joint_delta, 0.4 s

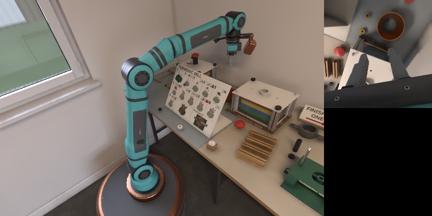R joints 4 8 77 0 94 44, 734 -46 285, 0 0 -100, 74 67 0, 37. Base. Camera -32 -697 754, 33 73 -60, 85 -51 -15

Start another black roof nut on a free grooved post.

R443407578500516248500 B500500500
